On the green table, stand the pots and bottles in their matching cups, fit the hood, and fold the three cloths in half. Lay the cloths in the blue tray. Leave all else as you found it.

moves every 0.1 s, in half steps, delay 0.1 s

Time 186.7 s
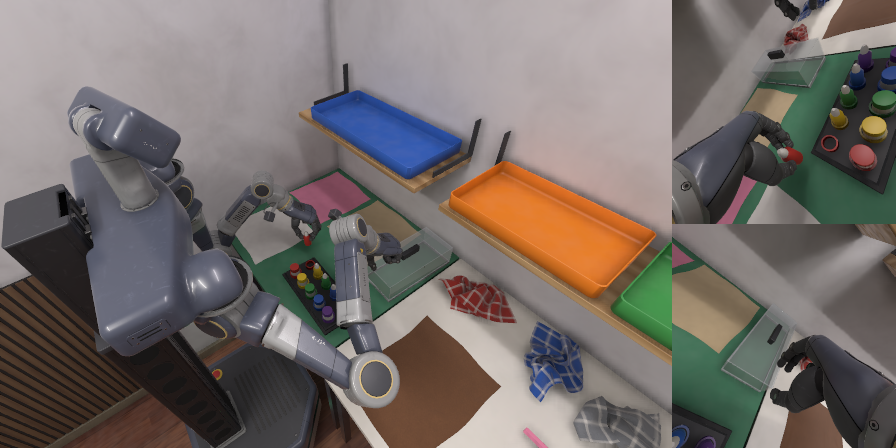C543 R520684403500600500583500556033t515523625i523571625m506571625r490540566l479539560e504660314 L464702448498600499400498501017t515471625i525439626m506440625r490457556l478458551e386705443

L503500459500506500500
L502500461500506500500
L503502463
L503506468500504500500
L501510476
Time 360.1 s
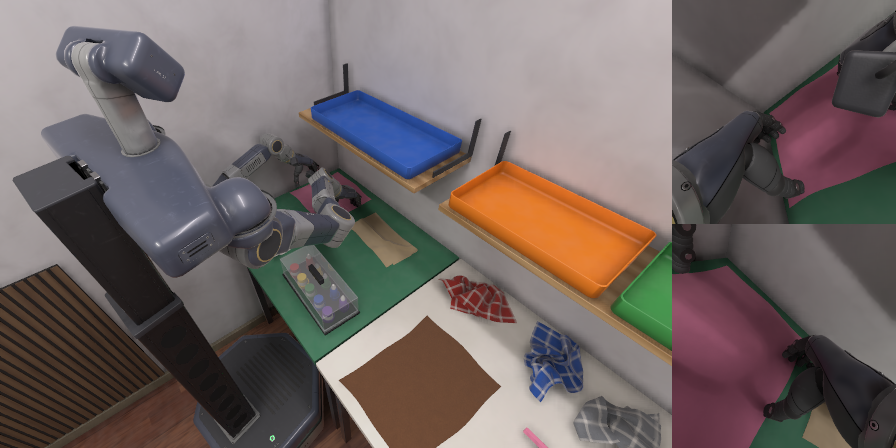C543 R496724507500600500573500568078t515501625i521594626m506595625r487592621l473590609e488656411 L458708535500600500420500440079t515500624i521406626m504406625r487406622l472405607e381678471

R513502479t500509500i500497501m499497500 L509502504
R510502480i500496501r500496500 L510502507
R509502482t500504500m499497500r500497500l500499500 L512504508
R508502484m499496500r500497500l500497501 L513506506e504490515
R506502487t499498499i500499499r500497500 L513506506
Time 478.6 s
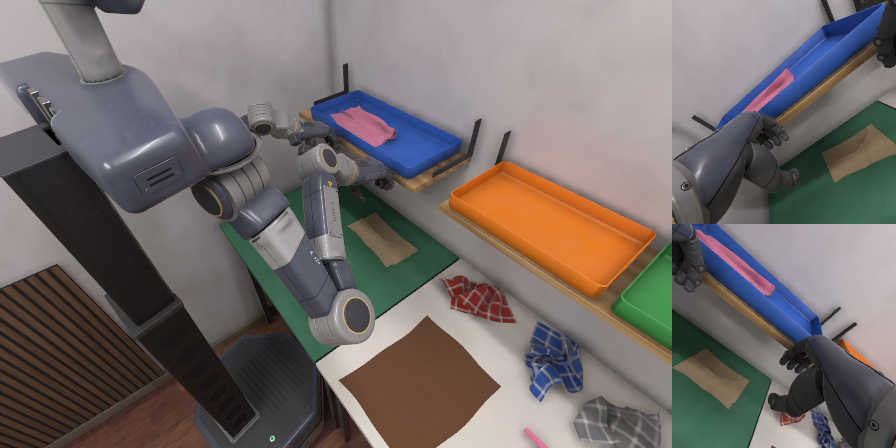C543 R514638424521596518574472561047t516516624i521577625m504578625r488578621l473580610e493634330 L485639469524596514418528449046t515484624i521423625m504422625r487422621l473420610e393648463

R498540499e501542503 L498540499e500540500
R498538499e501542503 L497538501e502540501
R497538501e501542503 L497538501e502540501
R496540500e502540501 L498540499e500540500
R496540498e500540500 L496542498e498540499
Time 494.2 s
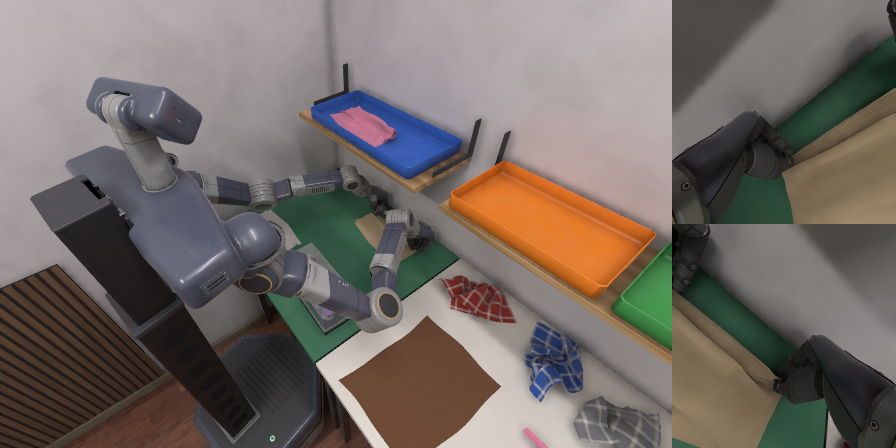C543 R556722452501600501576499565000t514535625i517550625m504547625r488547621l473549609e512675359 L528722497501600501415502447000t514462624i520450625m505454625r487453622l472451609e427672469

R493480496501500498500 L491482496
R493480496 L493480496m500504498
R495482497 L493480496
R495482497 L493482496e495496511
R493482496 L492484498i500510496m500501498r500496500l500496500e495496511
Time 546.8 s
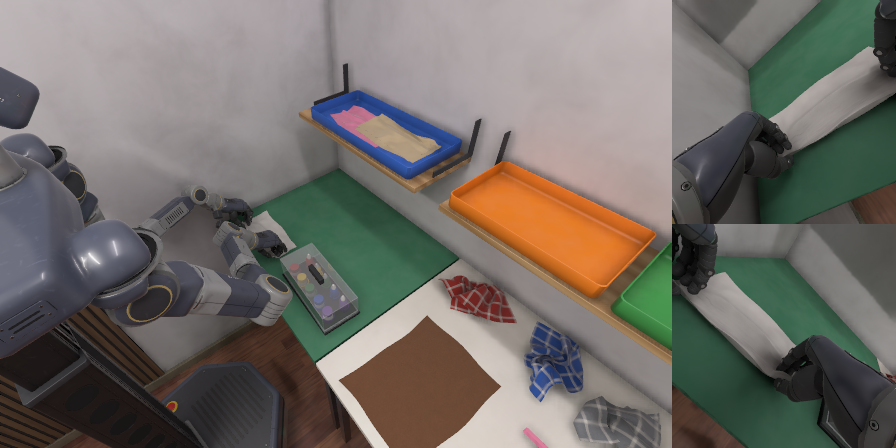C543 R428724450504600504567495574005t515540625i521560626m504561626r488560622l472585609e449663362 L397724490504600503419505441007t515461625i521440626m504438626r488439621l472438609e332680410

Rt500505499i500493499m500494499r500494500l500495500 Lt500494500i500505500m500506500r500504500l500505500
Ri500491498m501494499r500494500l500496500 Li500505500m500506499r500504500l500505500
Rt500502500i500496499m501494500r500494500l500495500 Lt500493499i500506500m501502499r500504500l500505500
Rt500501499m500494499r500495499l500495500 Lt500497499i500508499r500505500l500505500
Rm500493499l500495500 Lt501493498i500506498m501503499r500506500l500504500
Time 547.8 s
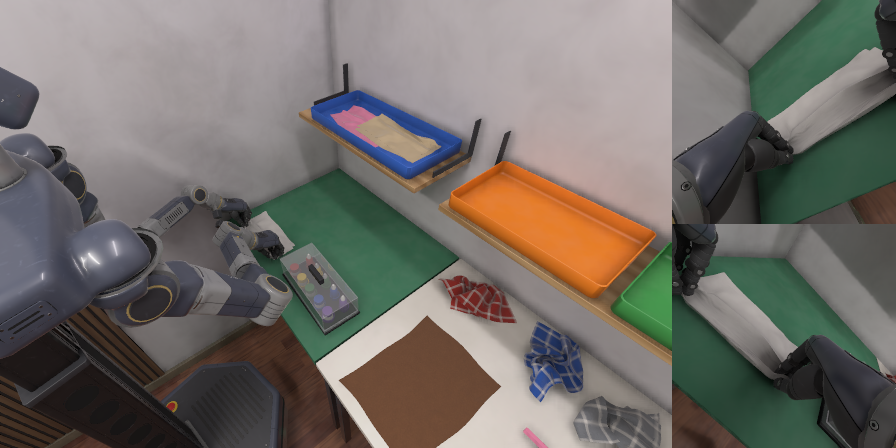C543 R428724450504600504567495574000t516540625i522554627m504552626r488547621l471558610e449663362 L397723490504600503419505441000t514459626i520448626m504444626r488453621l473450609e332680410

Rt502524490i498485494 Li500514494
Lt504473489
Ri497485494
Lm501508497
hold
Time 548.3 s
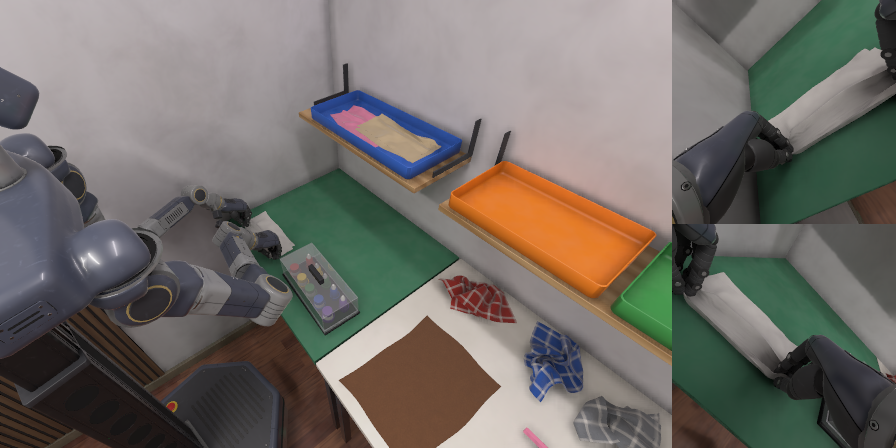C543 R427724450503600504567495574000t516541625i522554627m504552626r488547621l472549609e449664362 L397724490504600503419505441000t514456625i521446627m504444626r488453621l472451609e332680410

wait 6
R504500497 L498502499
R504498497 L500500500
R504494497e507492504 L500496500
R504490497 L502490501
R505486498 L502486501500502500500
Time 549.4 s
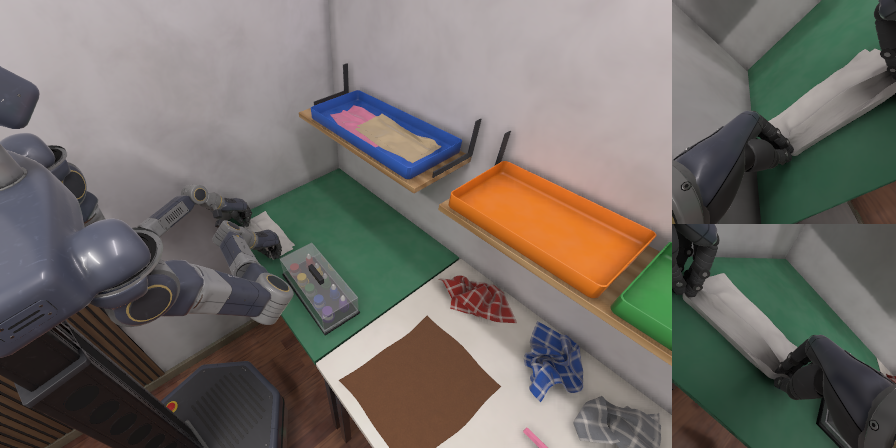C543 R428723450503600504567495574000t515541625i521554627m504552626r488547621l472549609e450663362 L397723490504600502419504441000t513455625i521447626m504444626r488453621l472451609e332680410

R505484498 L502484501
R504484500 L501482503
R506484501 L503480504
R505482498 L502480505
R505482498 L503480504
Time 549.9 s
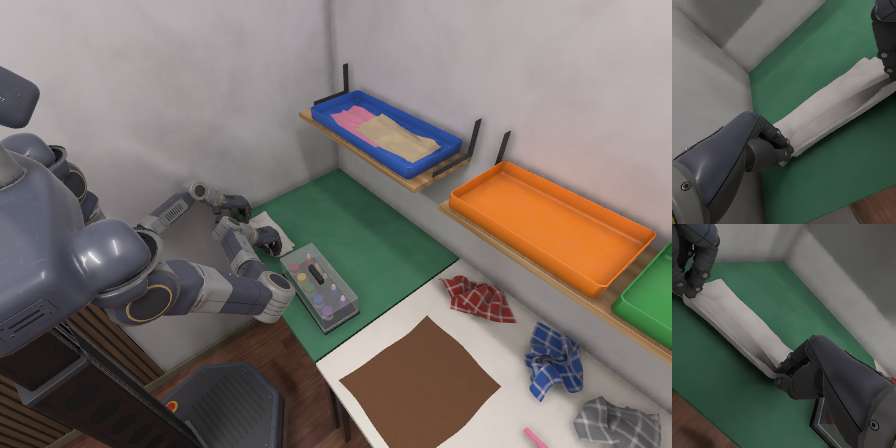C543 R429719451503600504567495574000t515541625i521554627m504552626r488547621l472549609e451662362 L398719490504600502419504442000t512454624i521448626m504444626r488453621l472451609e333679412

R505482498 L501480503502502501500
R505484498 L501482503
R504486500 L501484503
R504486500 L501486503
R504490497 L501488503501500498500
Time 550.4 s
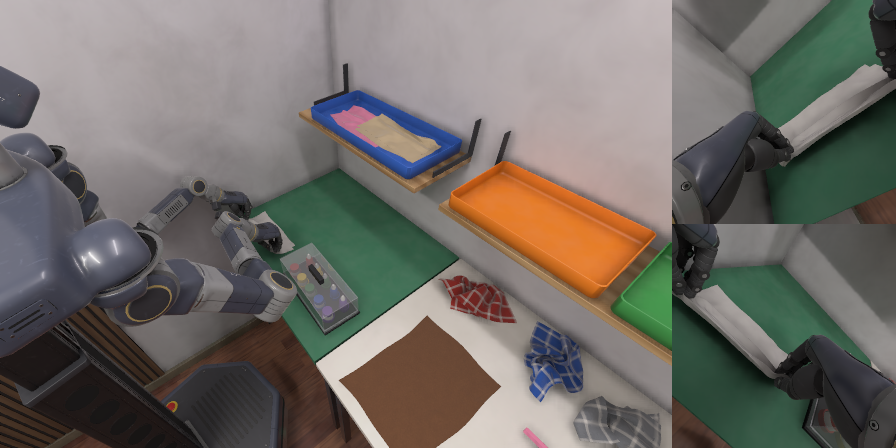C543 R429715451503600503567495574000t515541625i521554627m504552626r488547621l472549609e452661362 L399715491503600502418504443000t512454624i521448626m504444626r488453621l472451609e333679413

R504492497 L501490503
hold
hold
L497496501
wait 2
R502496496 L499494502
R504494497 L501492503
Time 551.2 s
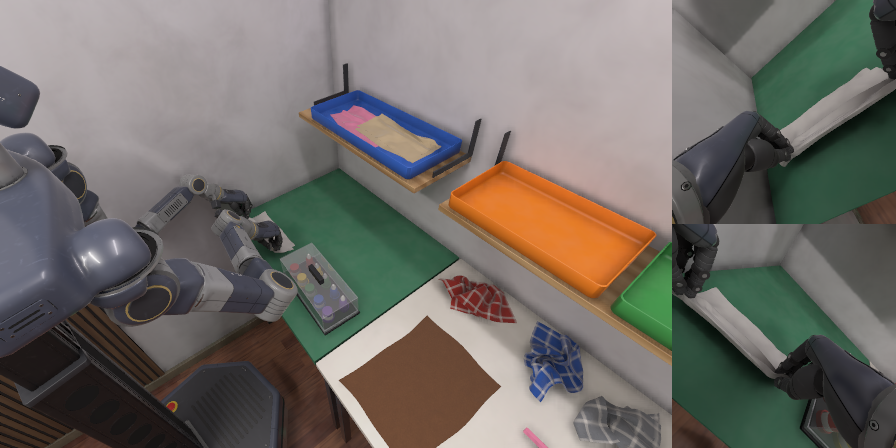C543 R430714452503600503567495574000t515541625i521554627m504552626r488547621l472549609e452661363 L399714491504600502418505443000t512454624i521448626m504444626r488453621l472451609e333679414

R507490499 L502490501
R507488499501500498500 L504486502503500499500
R509484500 L504482504
R509482500501500498500 L506480505
R511480501501500498500 L508478506503502499500
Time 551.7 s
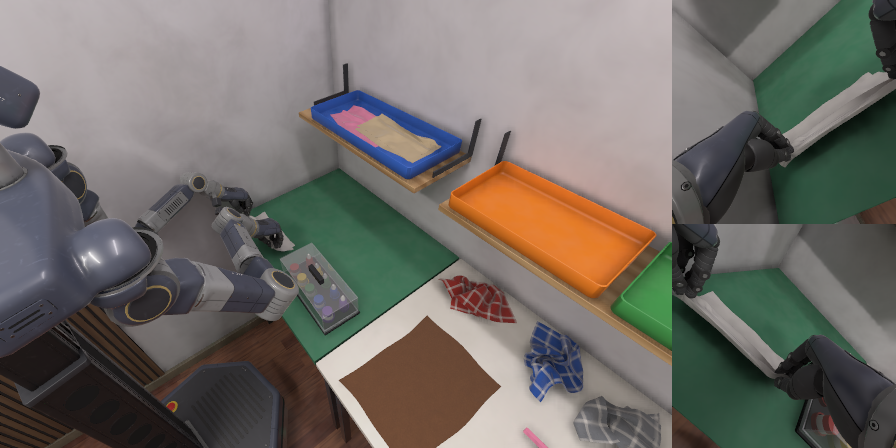C543 R431711452504600504567494574000t515541625i521554627m504552626r488547621l472549609e453660363 L401711492505600503418505443000t512454624i521448626m504444626r488453621l472451609e333679415

R511480501501500498500e512490504 L508476506
R511478501e512490504 L507476504501500498500
R511478501501500498500e510492503 L507476504501500498500
R511478501e508492502 L508476506504500497500
R509478500503500499500e507494499 L507476504
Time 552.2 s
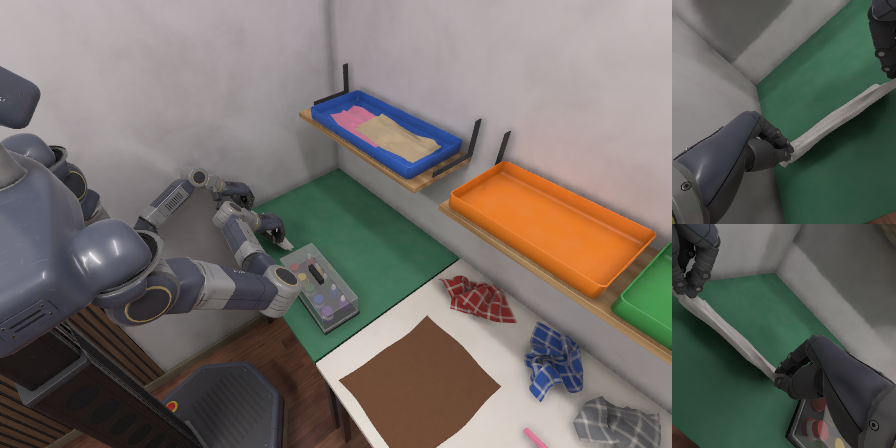C543 R433706453505600505567493574000t515541625i521554627m504552626r488547621l472549609e455658363 L403706493506600503417507444000t512454624i521448626m504444626r488453621l472451609e333678419

R510478498e507494499 L507476504
R512478499502500496500 L507476504501502498500
R511478501 L507476504e495496518
R509478500501502498500 L505476503504500497500e496496516
R508476497 L503476504
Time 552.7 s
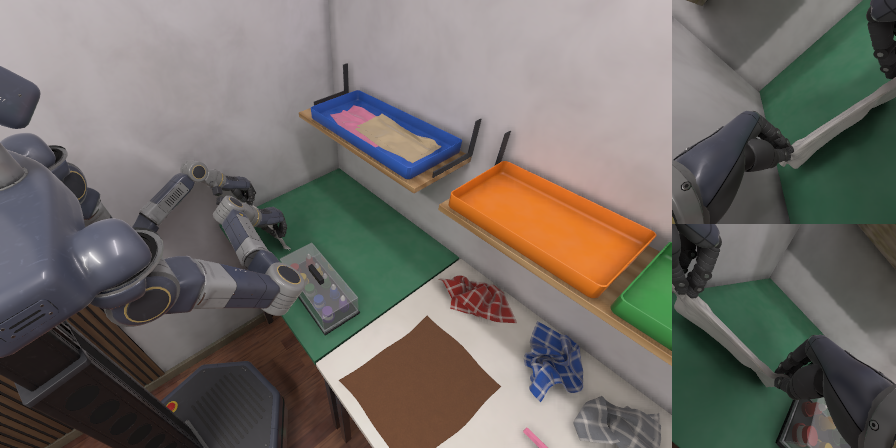C543 R436700454506600506566491574000t515541625i521554627m504552626r488547621l472549609e457657364 L406700494508600504417509445000t512454624i521448626m504444626r488453621l472451609e334677422

R508476497503500499500 L505474503
R510478498504500497500 L505474503501500498500
R510478498 L505476503504500497500
R507478499501500498500 L504476502504498497500
R507478499501500498500 L504476502
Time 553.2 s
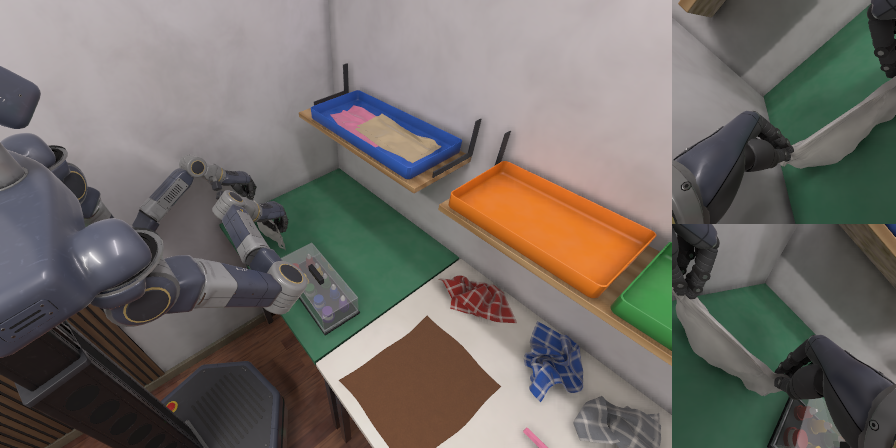C543 R438694454508599508566489574000t515541625i521554627m504552626r488547621l472549609e459655364 L408695494509599506417511445000t512454624i521448626m504444626r488453621l472451609e334677424

R508480497 L504478502501500498500
R506482496501500498500 L504482502
R505486498 L502484501503500499500
R505488498501500498500 L501486503
R504490497 L501488503
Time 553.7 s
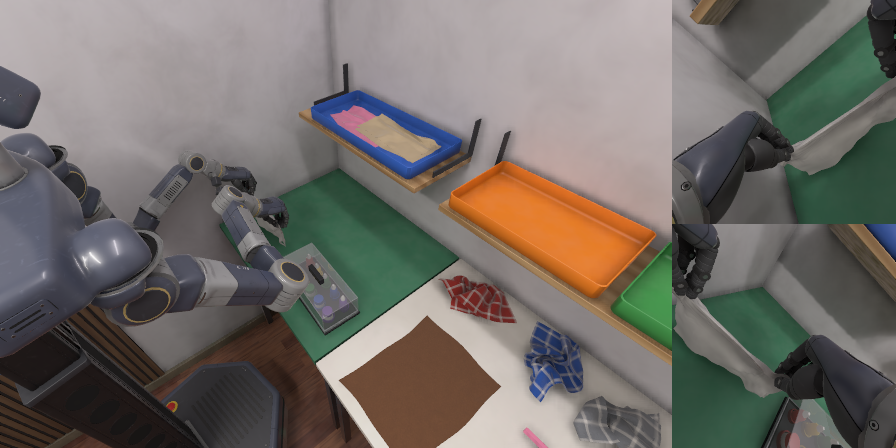C543 R439690455509599509566487574000t515541625i521554627m504552625r488547621l472549609e460654364 L409690494511599507417513445000t512454624i521448626m504444626r488453621l472451609e334676426

R504492497 L500490500
hold
hold
hold
hold
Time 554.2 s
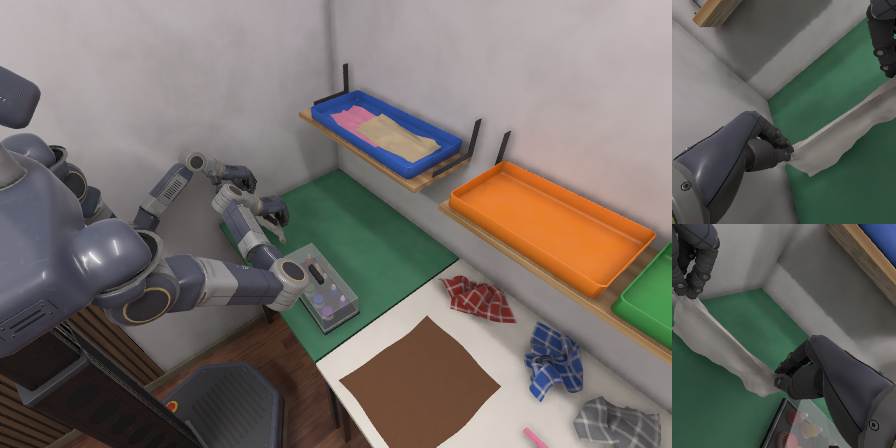C543 R440689455509599509566487574000t515541625i521554627m504552625r488547621l472549609e460654364 L409689494511599507417513445000t512454624i521448626m504444626r488453621l472451609e335676427

hold
hold
hold
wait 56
Re504494500
R502494496 L499490502
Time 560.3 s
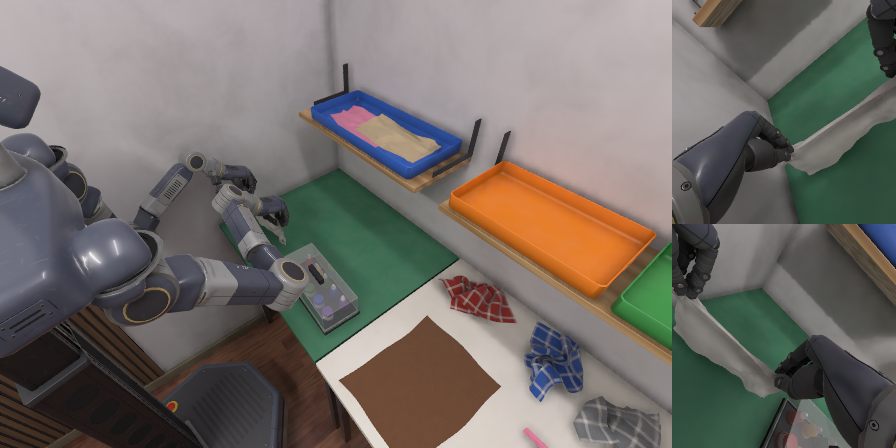C543 R440689455509599509566487574000t515541625i521554627m504552625r488547621l472549609e460654364 L409689494511599507417513445000t512454624i521448626m504444626r488453621l472451609e335676427

R502484496e503482499 L497480501e499484502
R502470496e501470498 L497470501e500470500
R502460496e500462500 L497460501e499460502
R500454496e502458501 L498450499e500458504
R500448496e502456501 L497444501e501456507
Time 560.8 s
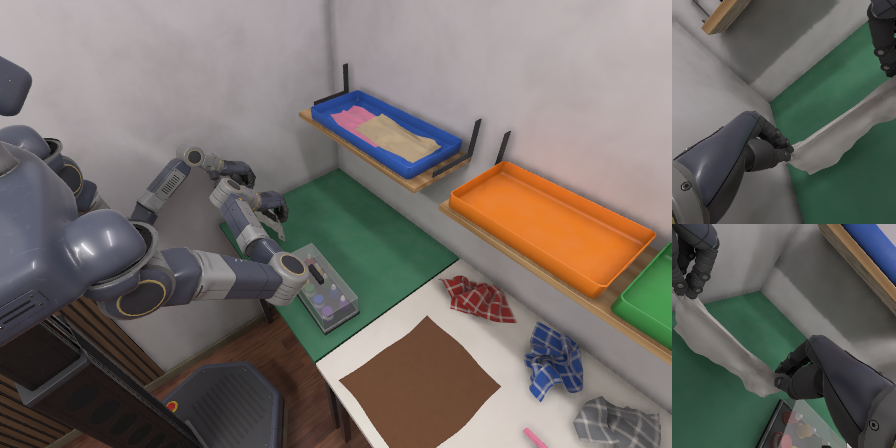C543 R440683455509599509566487574000t515541625i521554627m504552625r488547621l472549609e460647365 L409683495511599507417513445000t512454624i521448626m504444626r488453621l472451609e335670427

R502450496e502456501 L499448502e501456507
R501456498e502458501 L499454502e500458504
R502458496e500460500 L497458501e499460502
R502460496e501460498 L497460501e500460500
R502460496e501460498 L498458499e500460500
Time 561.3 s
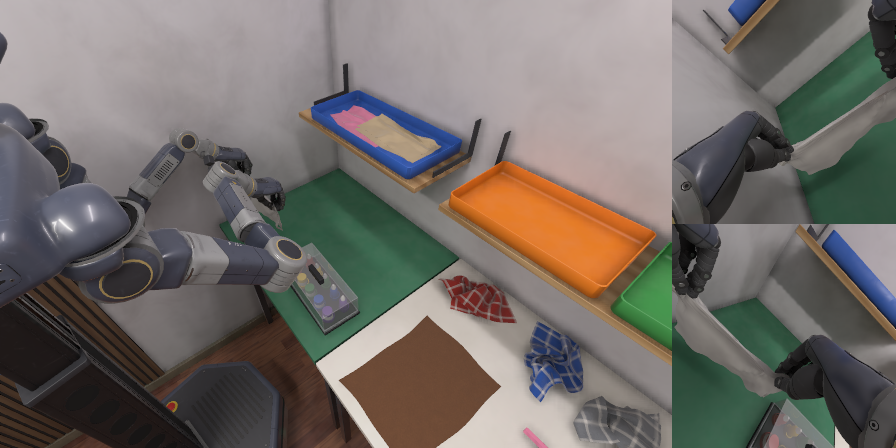C543 R439670455509599509566487574000t515541625i521554627m504552625r488547621l472549609e461635365 L409670495511599507417513445000t512454624i521447626m504444626r488453621l472451609e335658428

R502458496e500460500 L498456499e499460502
R502460496e501460498 L498458499e499460502
R502460496e501460498 L497458501e499460502
R502460496e501460498 L497458501e499460502
R502458496e500460500 L497458501e499460502
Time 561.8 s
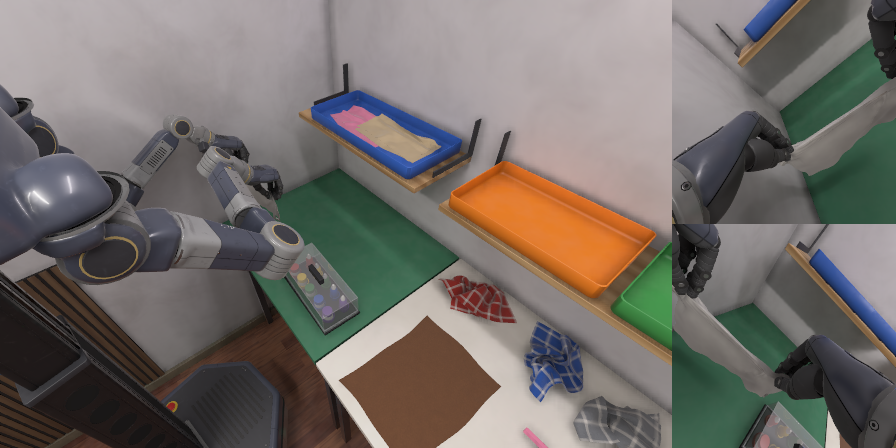C543 R439659455509599509566487574000t515541625i521554627m504552625r488547621l472549609e461624365 L409659495511599507417513445000t512454624i521447626m504444626r488453621l472451609e335647428

R502458496e500460500 L497458501e499460502
R502458496e500460500 L498458499e499460502
R502458496e500458500 L498458499e499460502
R502460496e501458498 L497458501e499458502
R502464496e501458498 L497462501e500458500
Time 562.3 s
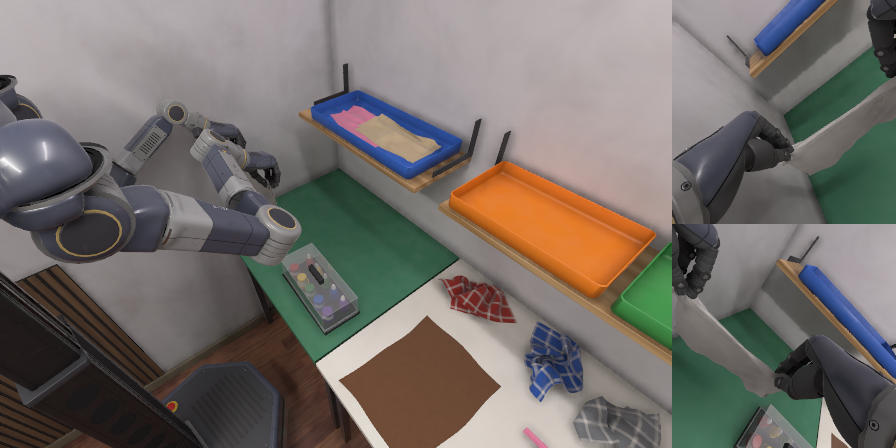C543 R439648455509599509566487574000t515541625i521554627m504552625r488547621l472549609e460613365 L409648495511599507417513445000t512454624i521447626m504444626r488453621l472451609e335636428

R502470496e499462497 L497470501e500460496
R502482496e499476497 L498480499e499474497
Re501492498
R502498496 L499496502
hold
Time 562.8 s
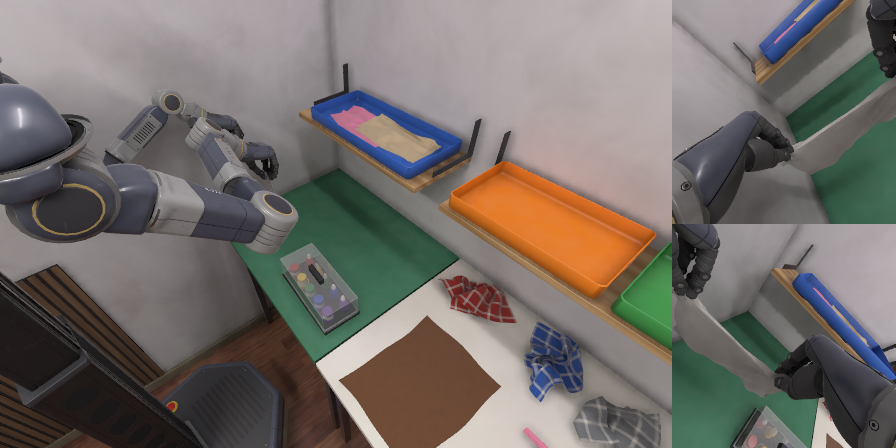C543 R440641455509599509566487574000t515541625i521554627m504552625r488547621l472549609e460605364 L409642494511599507417513445000t512454624i521448626m504444626r488453621l472451609e334628427

hold
R500498496
hold
hold
hold
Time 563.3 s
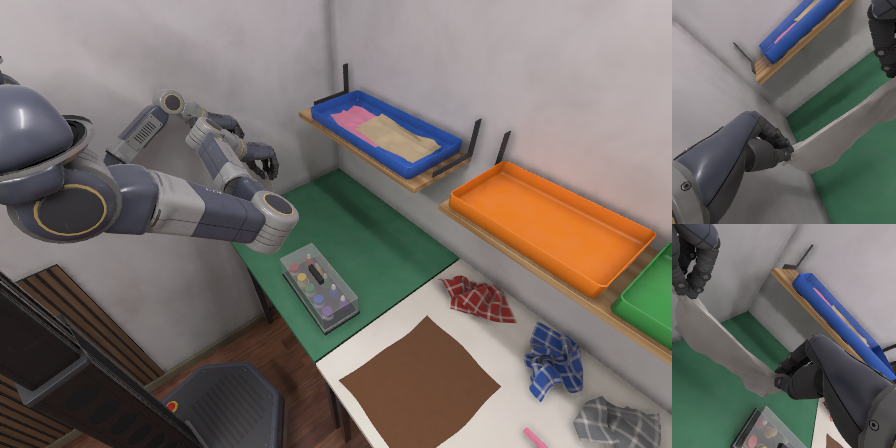C543 R440641455509599509566487574000t515541625i521554627m504552625r488547621l472549609e460606364 L409642495511599507417513445000t512454624i521447626m504444626r488453621l472451609e334628427

R503496495 L498494499
R504494493503502499500 L500492496501498498500
R505492489 L501490494
R505490485 L503488490503500499500
R506488483 L505484487503500499500
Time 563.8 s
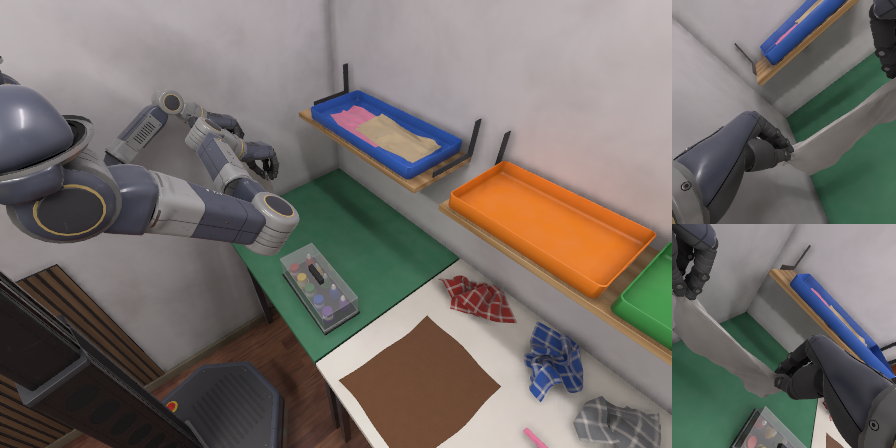C543 R440640454509599511566486573000t515541625i521554627m504552625r488547621l472549609e461606363 L410641494512599507418513445000t512454624i521447626m504444626r488453621l472451609e334628427

R509486482501500498500 L505482485
R511482479 L506480483501500498500
R510480476501500498500 L508478479504500497500
R513478473502500496500 L509474478
R514476471 L510472476
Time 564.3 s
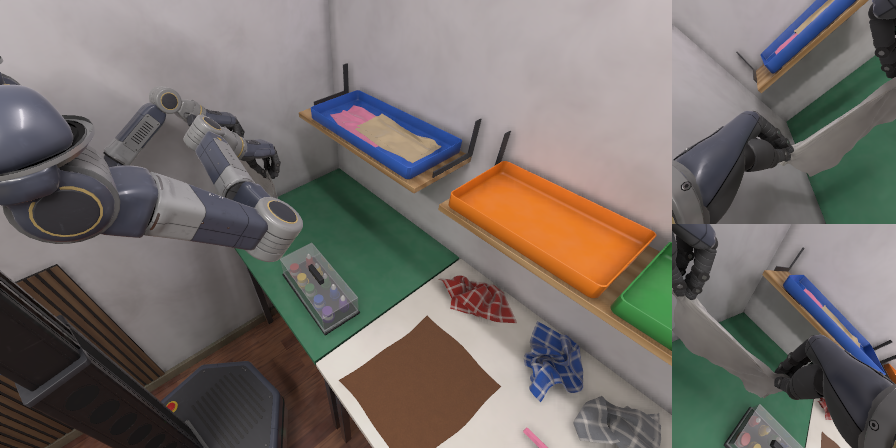C543 R442636450510599511566485573000t515541625i521554627m504552625r488547621l472549609e463606360 L412637490513599508418516445000t512454624i521448626m504444626r488453621l472451609e335629426

R515474470503500499500e515494479 L513472475502500496500
R515474470503500499500 L513472475
R515474470502502496500 L511472474504498497500
R513474471502502496500 L511472474504498497500
R513474471 L511472474
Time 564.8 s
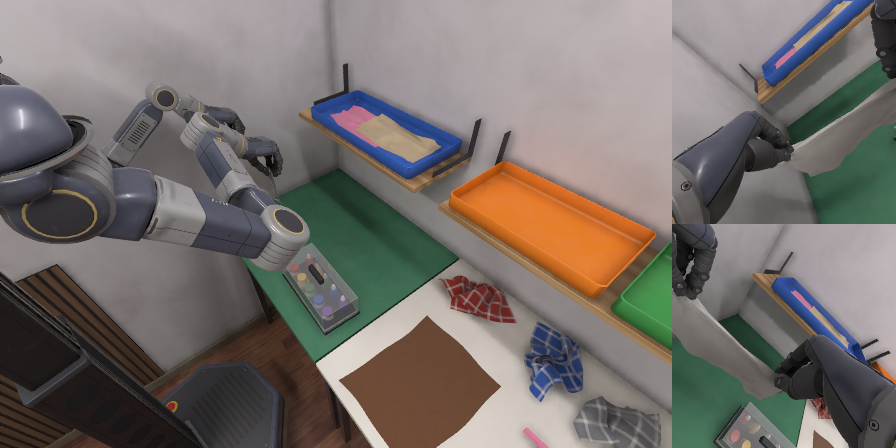C543 R446630443512598514566482573000t515541625i521554627m504552625r488547621l472549609e466606354 L416630483515598510418518445000t512454624i521447626m504444626r488453621l472451609e336629426

R515474470503500499500 L513472475504500497500
R515474470504500497500 L513472475
R514476471 L511472474502500496500
R513476473501500498500e513490482 L510474476
R513476475501500498500 L509476478503498499500
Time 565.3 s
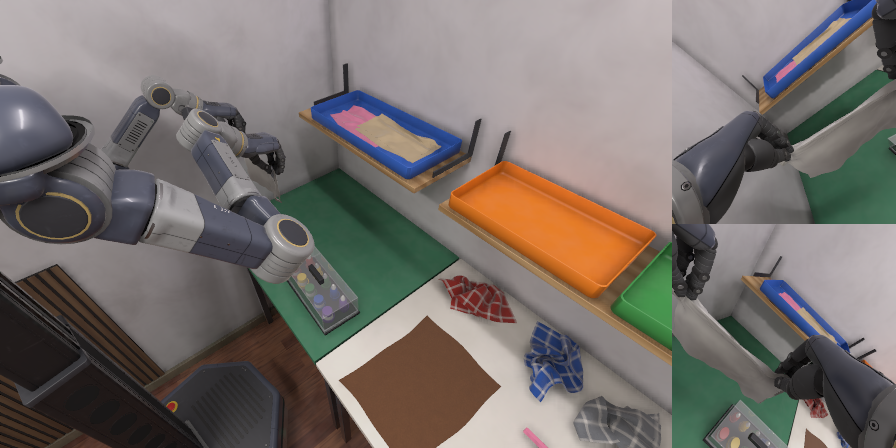C543 R450623436514598516566479572000t515541625i521554627m504552625r488547621l472549609e468606347 L420623476518598512419521446000t512454624i521448626m504444626r488453621l472451609e338628426

R510478476502500496500 L508476479504498497500
R510480476 L507478481
R509482478501502498500 L506480483501500498500
R509484482 L505482487
R507486486501500498500 L504484488
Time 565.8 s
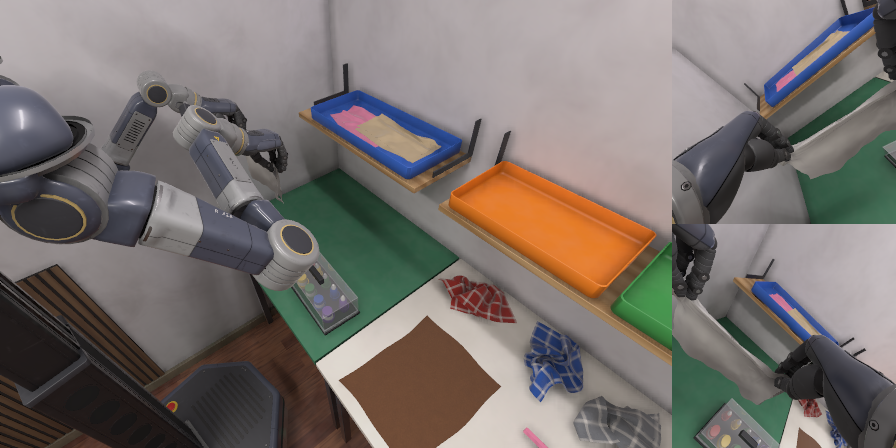C543 R453618430515597517566477572000t515541625i521554627m504552625r488547621l472549609e471604343 L423618470520597513419523446000t512454624i521448626m504444626r488453621l472451609e340628428

R507488486 L503486490503500499500
R505490487 L502488492
R504490488 L501490494501498498500
R502492492501500498500 L500492496
R503494495 L499494497
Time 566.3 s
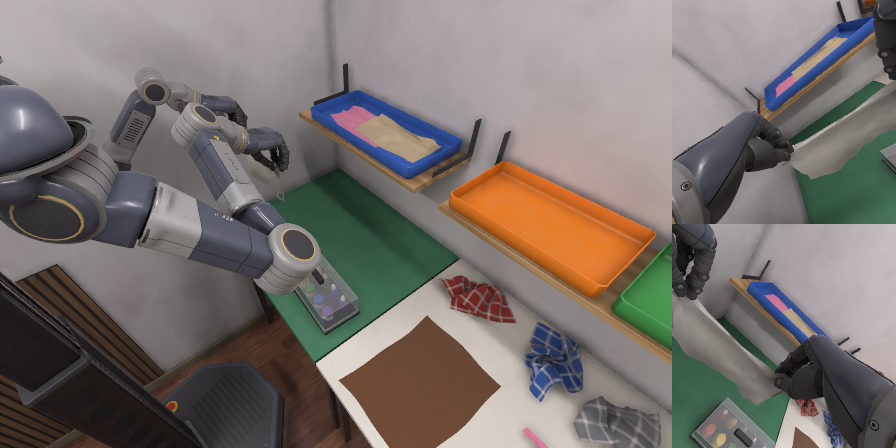C543 R454615427516597518565476572000t515541625i521554627m504552625r488547621l472549609e471604340 L425615467520597513420524446000t512454624i521447626m504444626r488453621l472451609e341627429

hold
hold
hold
hold
hold
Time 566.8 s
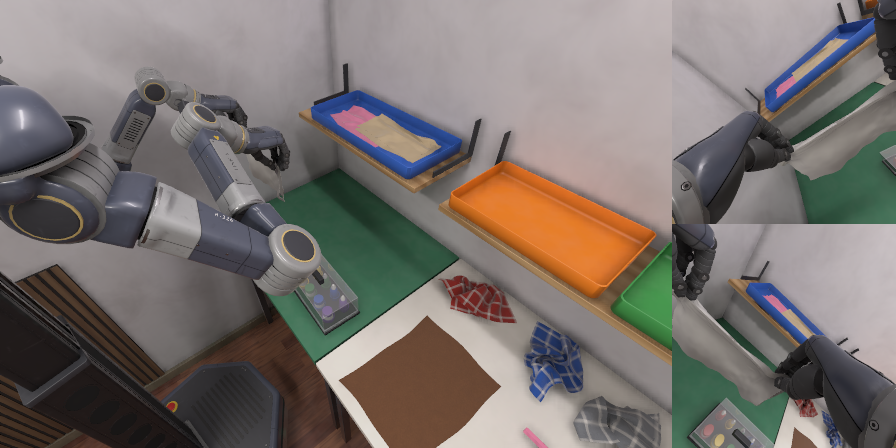C543 R455614427517597518565475572000t515541625i521554627m504552625r488547621l472549609e471604340 L425614467521597514420525446000t512454624i521448626m504444626r488453621l472451609e342627430

B503500500
B511499499
R501500498 B521497499
B531496499
B539495498
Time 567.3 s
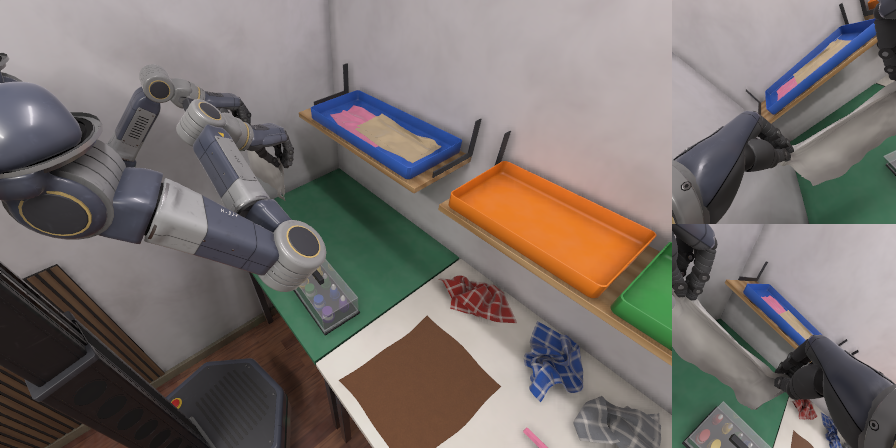C543 R458614430517597519565475572000t515541625i521554627m504552625r488547621l472549609e475604343 L429614470521597514420525446000t512454624i521448626m504444626r488453621l472451609e345627433

L505502507 B545495497
B548494497
B549494498
B548494498
B544495497
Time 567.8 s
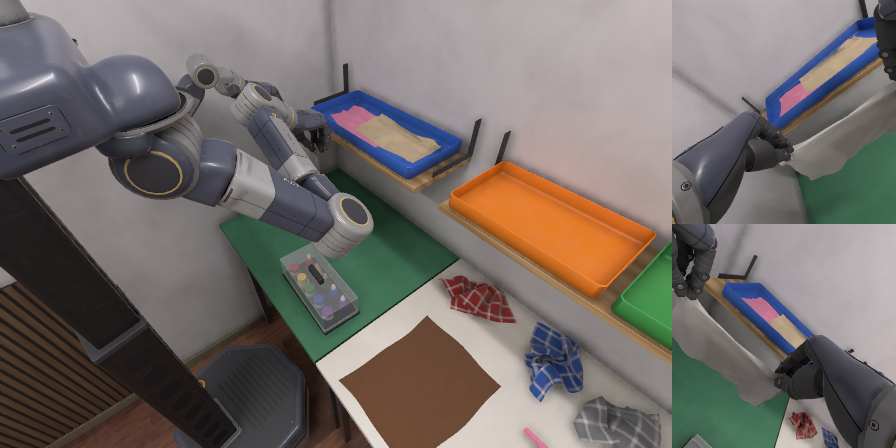C543 R480615447517597518566475571000t515541625i521554627m504552625r488547621l472549609e494604358 L451614487521597513419524447000t512454624i521447626m504444626r488453621l472451609e365627449

B538496498
B531497499
B522497499
B511498499
hold
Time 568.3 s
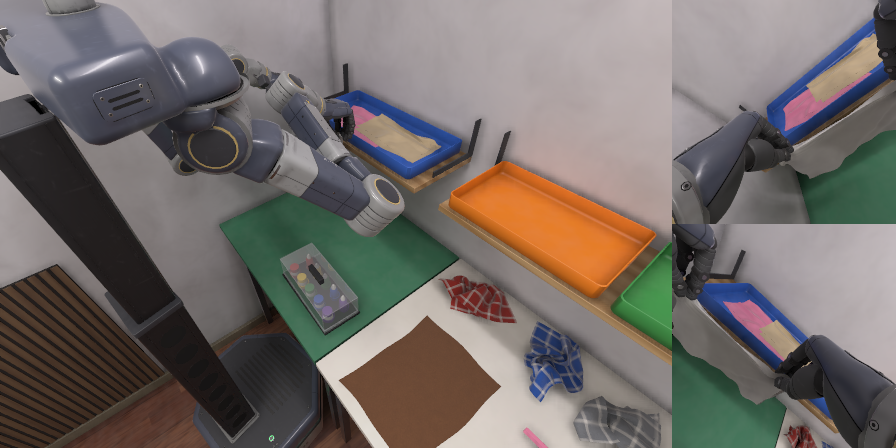C543 R495615458517597518566476571000t515541625i521554627m504552625r488547621l472549609e508604370 L465615499520597513419524447000t512454624i521447626m504444626r488453621l472451609e380627462

hold
hold
hold
hold
hold
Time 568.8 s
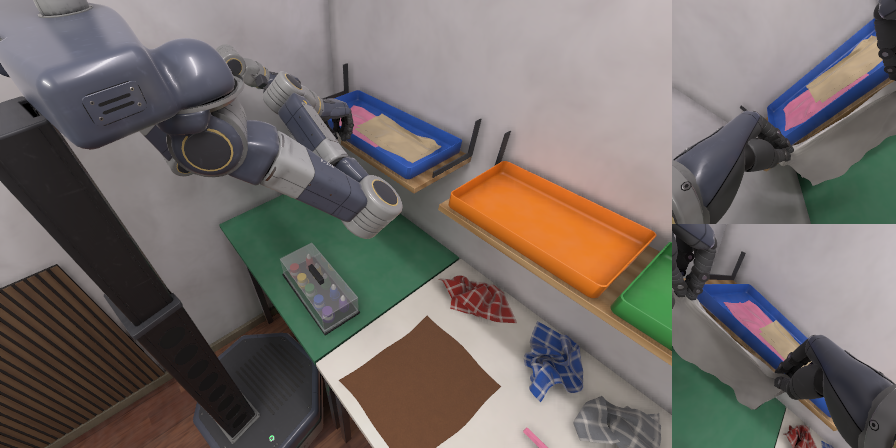C543 R493614457517597518566475571000t515541625i521554627m504552625r488547621l472549609e509604370 L464614497521597513419525447000t512454624i521447626m504444626r488453621l472451609e381627462

hold
hold
hold
hold
R498500499 L498500499500500500500
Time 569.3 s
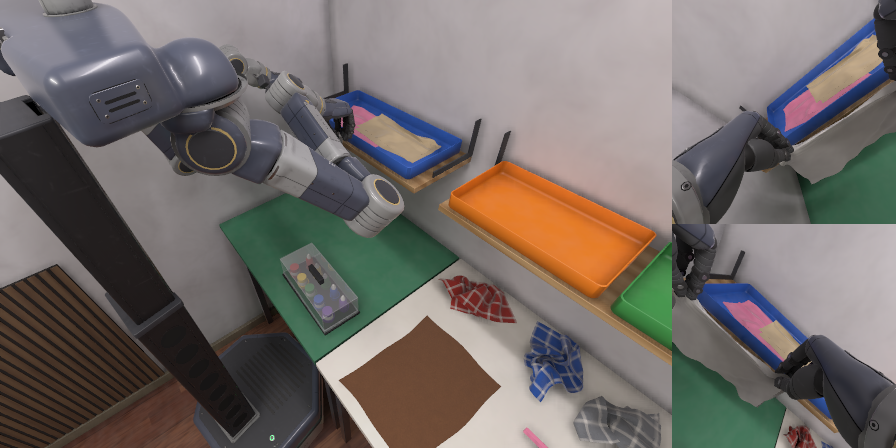C543 R494614457517597518566475571000t515541625i521554627m504552625r488547621l472549609e509604370 L465614498521597513419525447000t512454624i521447626m504444626r488453621l472451609e381627463

R500500500 L500500500
hold
hold
hold
hold
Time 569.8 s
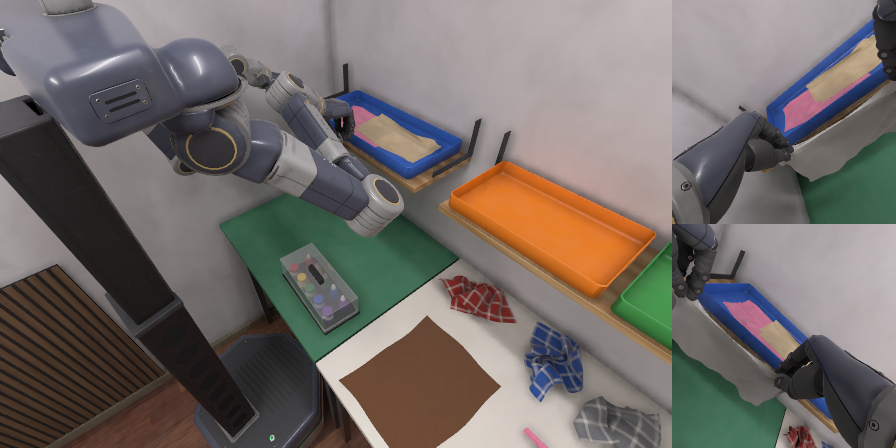C543 R494615457517597518566475571000t515541625i521554627m504552625r488547621l472549609e509604371 L465614498521597513419524447000t512454624i521447626m504444626r488453621l472451609e381627463

hold
hold
hold
hold
R499496497 L498496499
R499492497 L498492499
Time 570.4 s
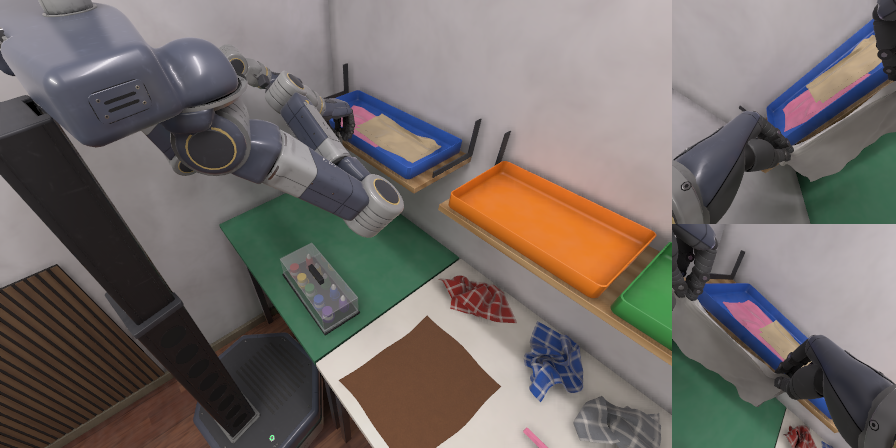C543 R494614457517597518566475571000t515541625i521554627m504552625r488547621l472549609e509604371 L465614498521597513419524447000t512454624i521447626m504444626r488453621l472451609e381627463

R499488497501500498500 L498486499501500498500
R499482497 L498482499502500496500
R499478497504500497500 L498476499504500497500
R500474496 L498472499504500497500
R502468496504500497500 L499468497502500496500
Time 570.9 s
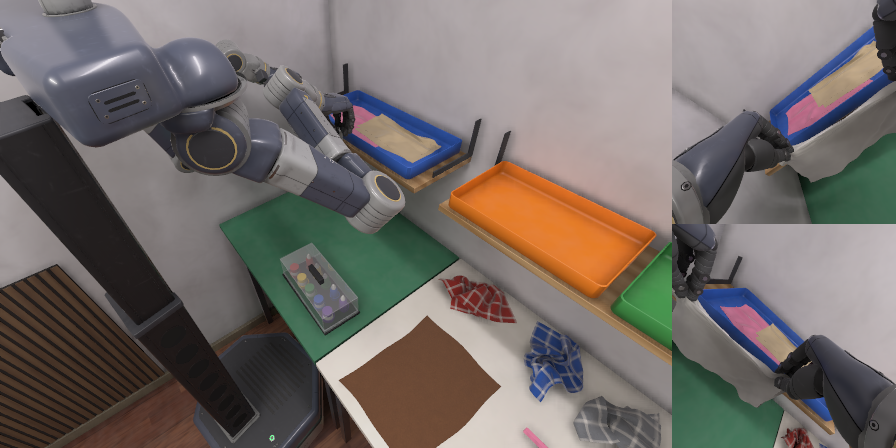C543 R494610457518596520566473570000t515541625i521554627m504552625r488547621l472549609e510603372 L465610498522596514419527448000t512454624i521447626m504444626r488453621l472451609e382626465

R502464496504500497500 L501464498502500496500
R502460496504500496500e512478511 L501460498504500496500
R502458496504500496500e514476512 L502458496504500496500
R501458494504500496500 L502456496503500495500
R503458495 L502456496503500495500
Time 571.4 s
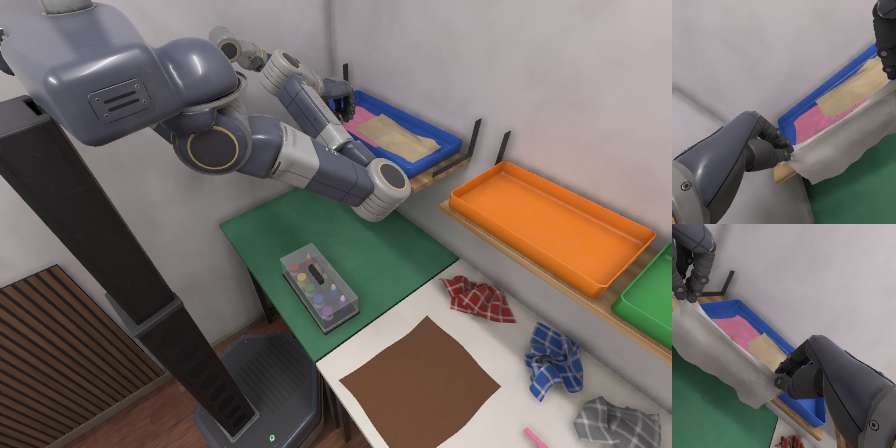C543 R495600457521595523565469569000t515541625i521554627m504552625r488547621l472549609e512598375 L466600497526595517420531449000t512454624i521447626m504444626r488453621l472451609e386622470

R502456496503500495500 L501456498504500496500
R504458497504500496500 L503458499504500496500
R511462501504500497500 L508460502503500495500
R518466505502500496500 L515464505502500496500
R527474509 L526474511
